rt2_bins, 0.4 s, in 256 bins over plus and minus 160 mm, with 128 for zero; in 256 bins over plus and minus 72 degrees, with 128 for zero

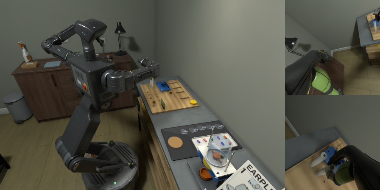R 606 60 109, 0 0 -100, 99 -13 0, 13, tips 15 32 124, 24 59 125, 6 60 125, -10 40 59, -21 39 54. L 314 484 384, 0 0 -100, -100 0 0, 96, tips 15 12 123, 21 -106 124, 4 -106 125, -13 -107 122, -28 -104 102. Base. Camera -376 -891 815, 56 62 -55, 73 -68 -3

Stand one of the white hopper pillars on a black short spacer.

0 127 125 152 128 128 128 254 128 128 128 128 128 128 128 128 128 128 128 127 128 129 127 128 128 128 128 128 128 0 128 128 128 128 128 128 128 128 128 128 128 128 128 128 128 128 128 128
